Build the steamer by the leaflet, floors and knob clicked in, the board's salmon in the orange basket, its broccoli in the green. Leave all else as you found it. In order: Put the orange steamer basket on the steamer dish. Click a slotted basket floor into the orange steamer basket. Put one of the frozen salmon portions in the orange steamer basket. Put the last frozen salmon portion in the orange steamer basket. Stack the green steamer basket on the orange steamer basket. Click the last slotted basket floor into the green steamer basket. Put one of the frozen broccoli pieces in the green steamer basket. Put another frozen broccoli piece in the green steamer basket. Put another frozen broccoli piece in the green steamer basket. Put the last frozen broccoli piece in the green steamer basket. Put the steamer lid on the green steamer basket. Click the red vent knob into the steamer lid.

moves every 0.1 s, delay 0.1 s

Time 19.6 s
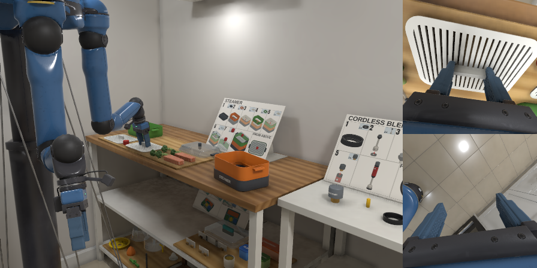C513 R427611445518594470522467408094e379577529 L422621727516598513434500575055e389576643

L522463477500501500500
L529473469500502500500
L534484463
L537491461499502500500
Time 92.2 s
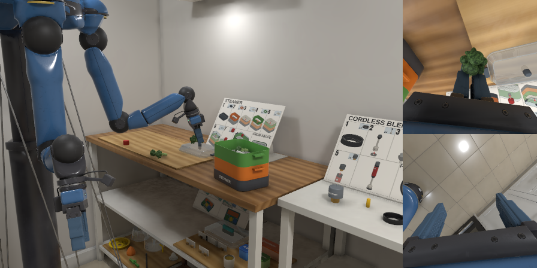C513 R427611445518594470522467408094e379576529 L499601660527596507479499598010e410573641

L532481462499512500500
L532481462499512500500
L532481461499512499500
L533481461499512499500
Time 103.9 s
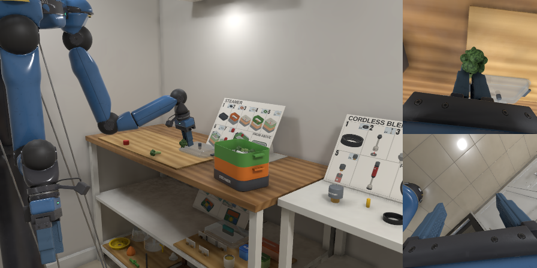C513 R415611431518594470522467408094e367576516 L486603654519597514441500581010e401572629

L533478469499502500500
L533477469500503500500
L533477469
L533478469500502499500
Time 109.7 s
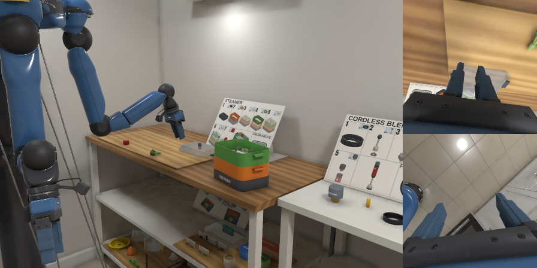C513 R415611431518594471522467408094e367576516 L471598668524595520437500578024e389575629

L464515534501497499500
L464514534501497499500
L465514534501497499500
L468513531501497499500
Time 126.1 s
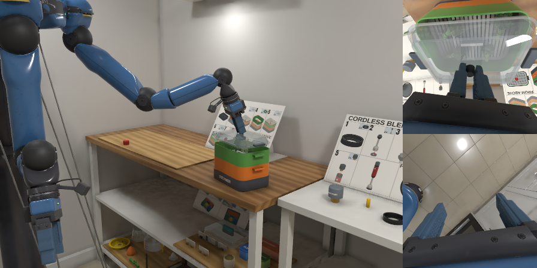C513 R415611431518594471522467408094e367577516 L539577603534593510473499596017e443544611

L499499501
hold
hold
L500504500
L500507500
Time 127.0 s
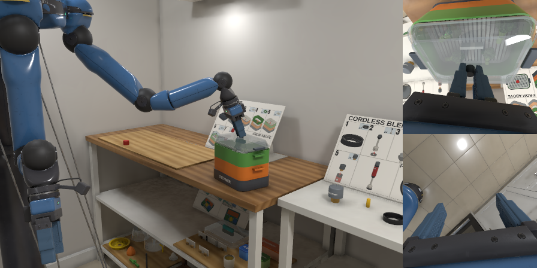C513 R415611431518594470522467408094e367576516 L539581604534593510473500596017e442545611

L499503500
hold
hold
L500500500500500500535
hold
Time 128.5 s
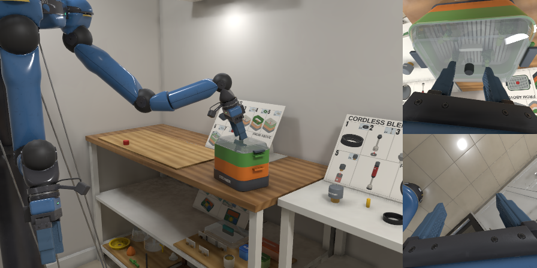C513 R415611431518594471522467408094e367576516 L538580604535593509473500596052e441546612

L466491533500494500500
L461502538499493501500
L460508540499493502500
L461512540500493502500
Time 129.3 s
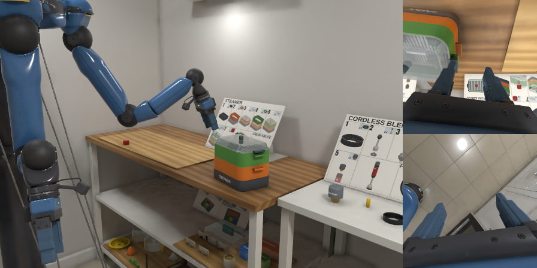C513 R415611431518594471522467408094e367576516 L508579634532594513457502590052e420564624

L461512539501492502500
L461513539501492501500
L461512538500493501500
L461512538500493501500
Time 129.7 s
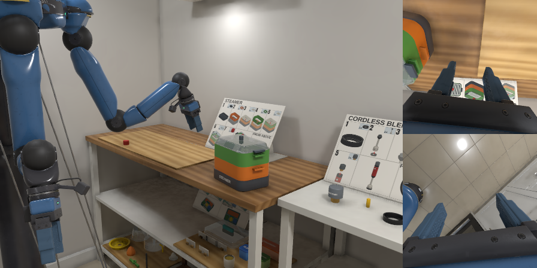C513 R415611431518594471522467408094e367576516 L491585651528594517447501585052e407570629

L461512538500493501500
L461511538500493501500
L461511538501493501500
L462512538501493500500
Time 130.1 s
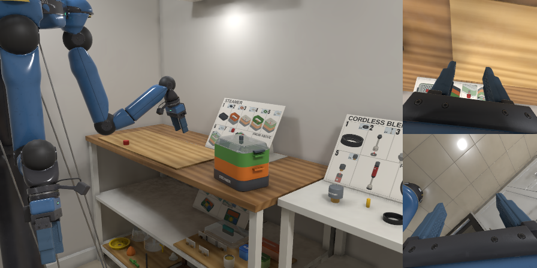C513 R415611431518594471522467408094e367576516 L473590668526595519438501579052e394574631

L462511538501493500500
L461511538501493501500
L462511537501493501500
L462512537500493500500
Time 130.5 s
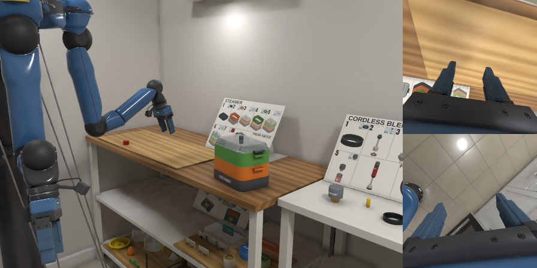C513 R415611431518594471522467408094e367576516 L456595684523595522430500572052e384576630

L461512538501493500500
L461511538501493500500
L462511538501493500500
L462511539501493500500
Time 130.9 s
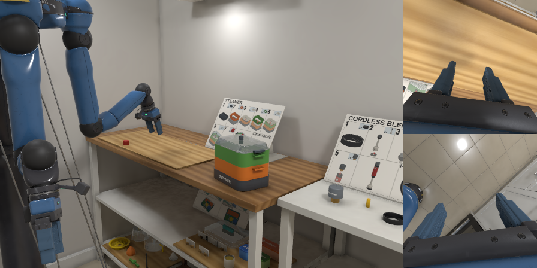C513 R415611431518594471522467408094e367576516 L439600701521595525423500564052e380576629

L461511539501493501500
L462511538501493501500
L462511538501493500500
L462511539501493500500
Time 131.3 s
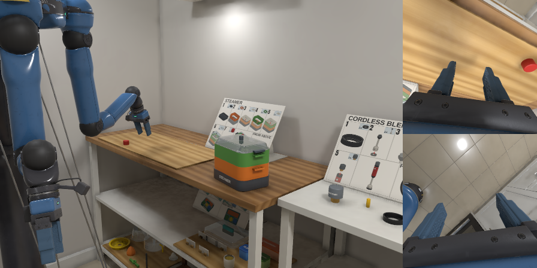C513 R415611431518594471522467408094e367576516 L421605717518594527417500556052e379576633

L462511539501493500500
L461511539501493500500
L462511538502493500500
L467509533502494500500
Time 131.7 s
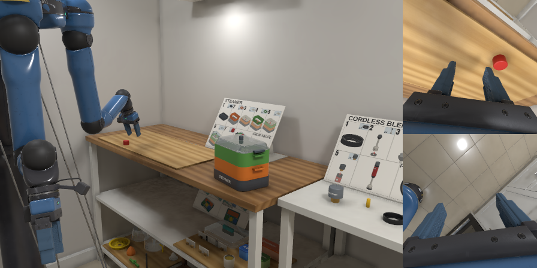C513 R415611431518594471522467408094e367576516 L404610734516594530412501547052e378575641

L474507527501495500500
L485504516
hold
hold
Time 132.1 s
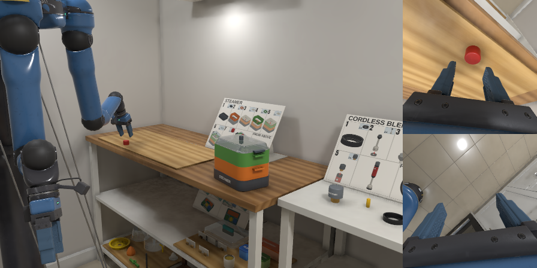C513 R415611431518594470522467408094e367576516 L393614746515594532409501540052e377573648

hold
hold
hold
L499512500
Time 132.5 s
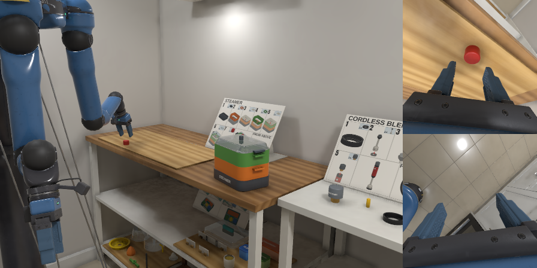C513 R415611431518594471522467408094e367576516 L393614746514594532409500540052e377573648

L499523500
L499525500501499500500
L499520500
L499512499
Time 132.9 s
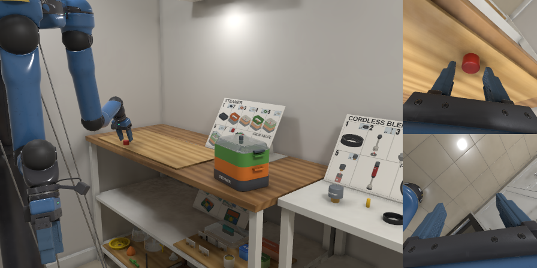C513 R415611431518594470522467408094e367576516 L392622746514593533408500540052e377573647

hold
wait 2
L500500500500500500460
L500500500500500500460
L500500500500500500460
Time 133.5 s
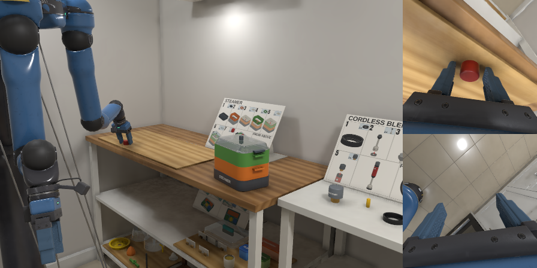C513 R415611431518594470522467408094e367576516 L392625745514593533408500540052e377573646

hold
L500500500500500500460
L500499500500500500467
hold
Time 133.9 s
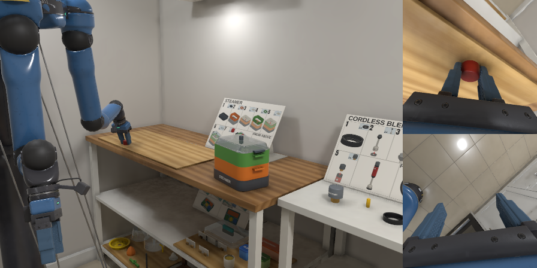C513 R415611431518594470522467408094e367576516 L392625745514593533408500540033e377573646

L500500500
L507498494499502500500
L518493482499504501500
L528489472499506501500
L535487466499508501500
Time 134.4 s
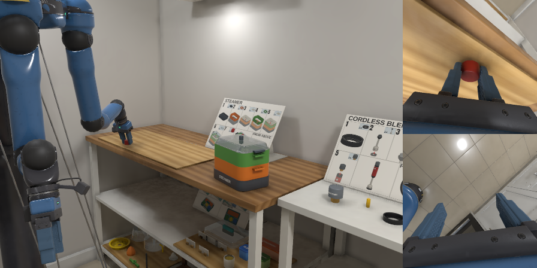C513 R415611432518594470522467408094e367576516 L396623742514594532409499542033e377574644

L538486463499509501500
L538486463499509500500
L538486463498509500500
L538486463498509500500
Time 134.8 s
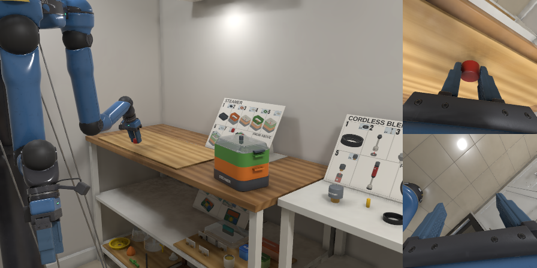C513 R415611431518594470522467408094e367576516 L412617726517594529415498553033e378576634

L539486463499509500500
L539486463499509500500
L538486463499509500500
L538486463498509500500
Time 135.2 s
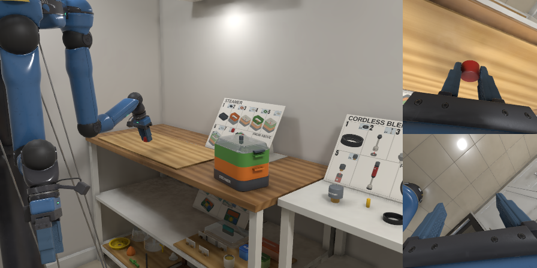C513 R415611431518594470522467408094e367576516 L429611710519595526423498564033e378576629

L539486463498508500500
L539486464499508500500
L539486463499509500500
L539486463499509499500
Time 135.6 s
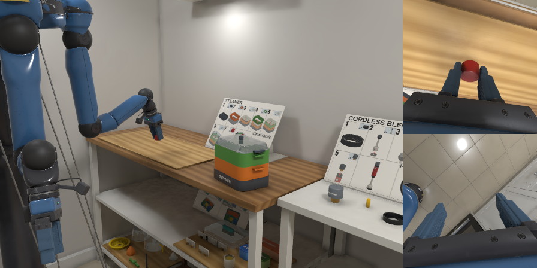C513 R415611431518594470522467408094e367576516 L448604692522595521433499574033e381576628

L539486463499509499500
L539485463499509500500
L539485463499509500500
L539486463499509499500
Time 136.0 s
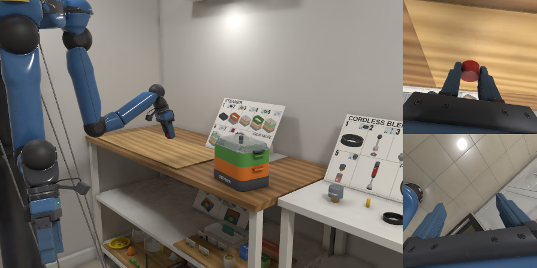C513 R415611431518594470522467408094e367576516 L463599677524595518442499582033e386576629

L539486463499509499500
L539485463499509499500
L538485463499509499500
L538485463500509499500
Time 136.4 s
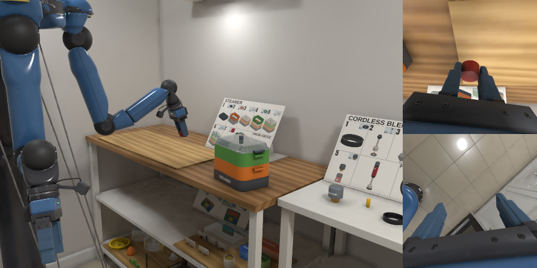C513 R415611431518594470522467408094e367576516 L480593661527595514454500589033e397573630

L538485463500509499500
L538485463499509499500
L538486463499509499500
L538486463500509499500
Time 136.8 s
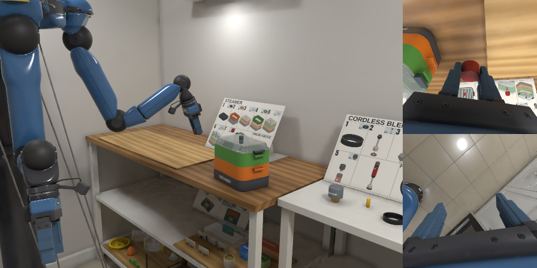C513 R415611431518594470522467408094e367576516 L497586644530595510466500594033e410569628

L538485463500509498500
L538485463500509498500
L538485463500509498500
L537485464500508498500
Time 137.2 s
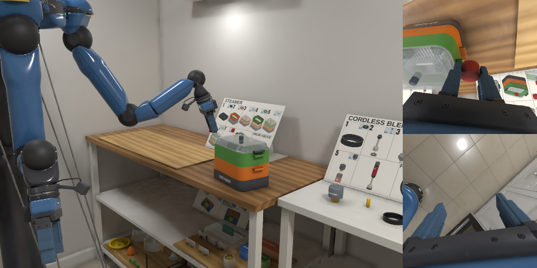C513 R415611431518594470522467408094e367576516 L514580628532594506480501598033e424562623

L537486464500508498500
L538487463500509498500
L534493466500508498500
L527502473500506499500
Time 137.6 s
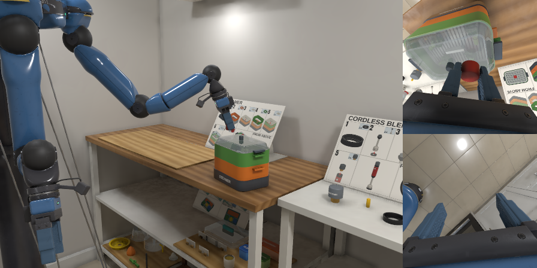C513 R415611431518594470522467408094e367576516 L531574612535594502493500600033e437551617

L518506484500504499500
L507503494
hold
hold
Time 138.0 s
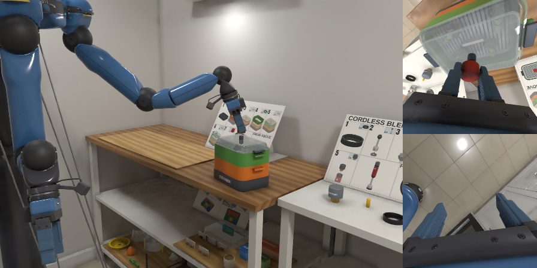C513 R415611431518594471522467408094e367576516 L539575603536593500499500600033e443545613

hold
hold
L500501501
hold
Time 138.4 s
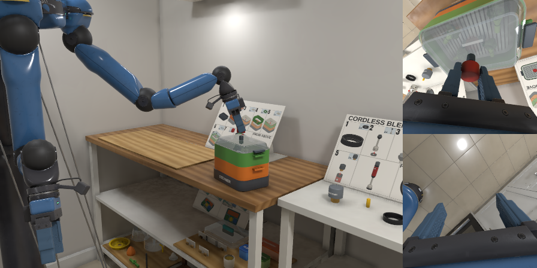C513 R415611431518594470522467408094e367576516 L539575604536593500499500600033e443545614

hold
hold
L501503500501500500500
L501506500501500499500
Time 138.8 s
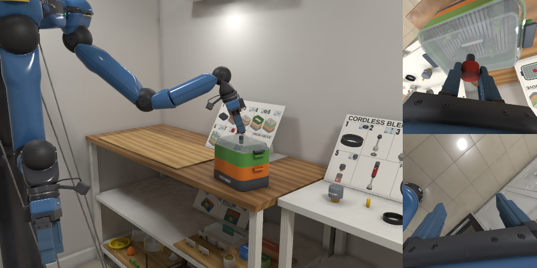C513 R415611431518594470522467408094e367576516 L539576604536593500499500600033e442545614

L501508499
L500509499
L500509500
L500508501
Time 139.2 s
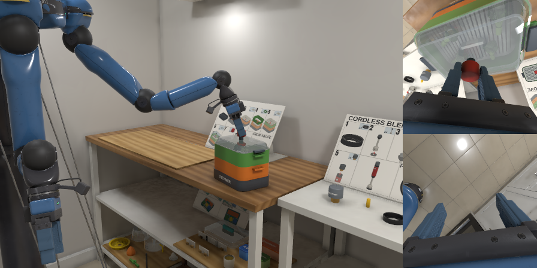C513 R415611431518594471522467408094e367576516 L539580604537593501499499600033e442546613

L499505501
L499502500
hold
hold
hold
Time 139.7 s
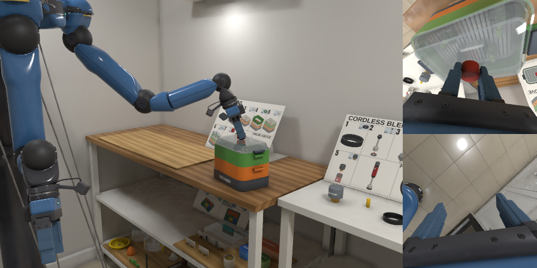C513 R415611431518594471522467408094e367576516 L539582604537593501499499600033e441547614

hold
L500499500
hold
L500499499
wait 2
L500506500
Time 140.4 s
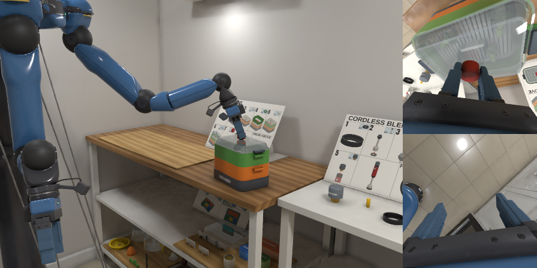C513 R415611431518594471522467408094e367576516 L539581603537593501499499600033e441547613

L500512500
L500513500
L499515500
L499516501
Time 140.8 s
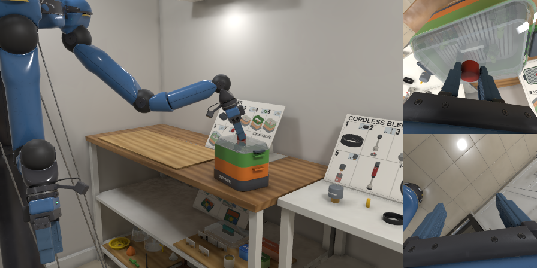C513 R415611431518594470522467408094e367576516 L540583603538592501499499600033e441547614

L499515500
L499508500
L499502500
L499500500
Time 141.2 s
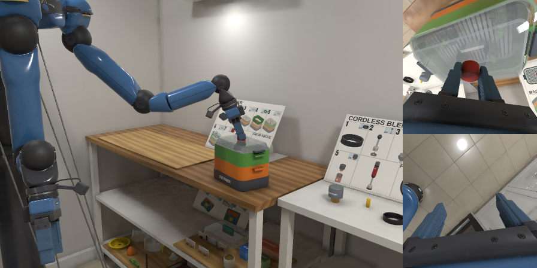C513 R415611431518594471522467408094e367576516 L540583603538592501499500600033e441547614

hold
L499500500
hold
hold
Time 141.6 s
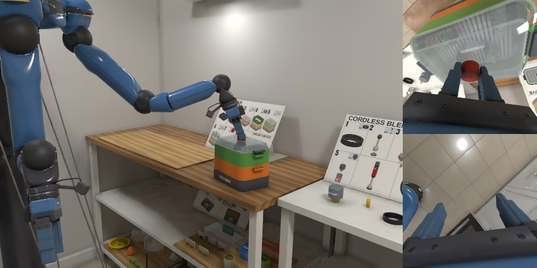C513 R415611431518594471522467408094e367577516 L539583603537593501499500600033e441547614

L500500500500501501527
hold
hold
hold
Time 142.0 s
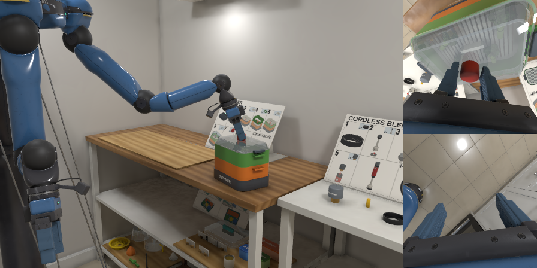C513 R415611431518594470522467408094e367577516 L539583603537593500500500600048e441547614

hold
hold
L497496501
L490485502
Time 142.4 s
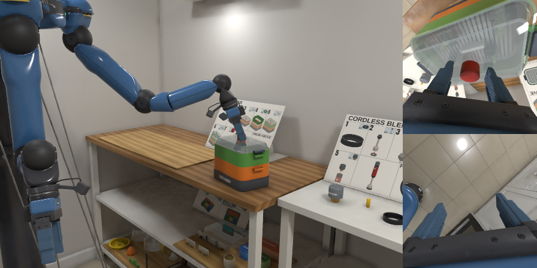C513 R415611431518594471522467408094e367576516 L539582603536593501500500600060e441547614

L479477504
L464478505
L453483507
L448488508
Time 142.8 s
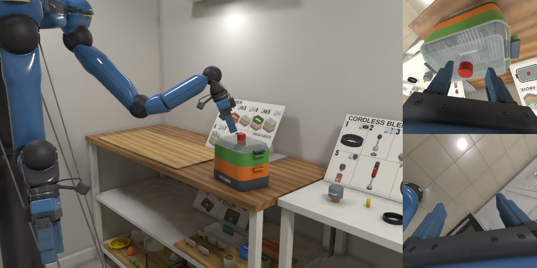C513 R415611431518594471522467408094e367576516 L528574605537593500500500600060e436552614

L450491508
L457494507
L468496505
L484499502
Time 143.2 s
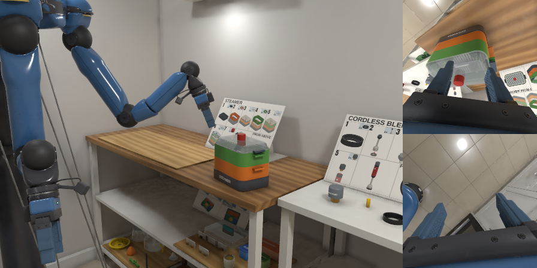C513 R415611431518594471522467408094e367576516 L507570608537593500500500600060e423562616

L496500501
hold
L500500500
hold
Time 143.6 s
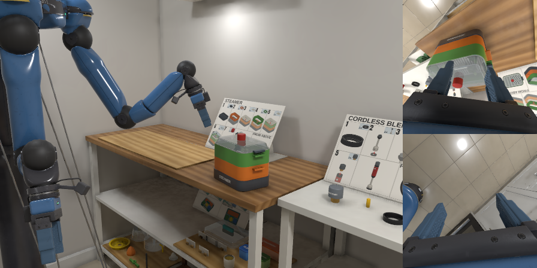C513 R415611431518594471522467408094e367576516 L505570609537593501500500600060e421564617

hold
hold
hold
hold
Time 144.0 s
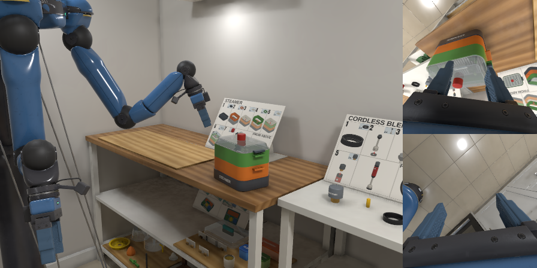C513 R415611431518594470522467408094e367576516 L505570609537593501500500600060e421564617

hold
hold
hold
hold
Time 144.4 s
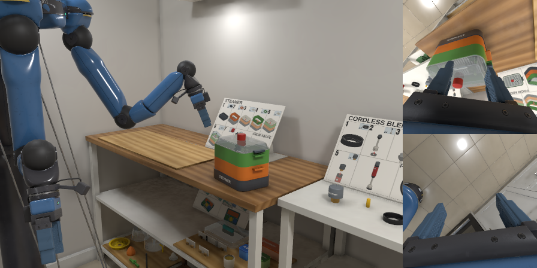C513 R415611431518594471522467408094e367576516 L505570609536593501500500600060e421564617

done
